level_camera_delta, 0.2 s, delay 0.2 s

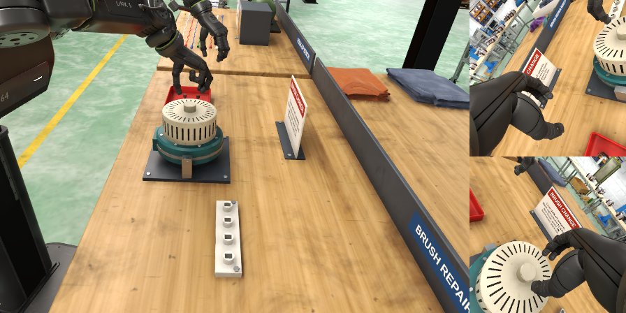R -83 347 792, -1 100 1, 91 1 42, 42, tips 12 11 104, 20 65 105, 5 67 105, -8 35 49, -18 35 44. L -43 332 1012, 0 100 0, -84 0 54, 40, tips 13 -13 104, 20 -66 105, 5 -66 105, -9 -34 55, -18 -33 49. Base. Camera 1435, 4 56 83, 100 -7 0

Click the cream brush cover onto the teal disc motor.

R528465395500500500504t501498500i500503500m500501501r500497505l500498504 L500500499500500500499t500500500i499499500m500500500r500500500l500500500
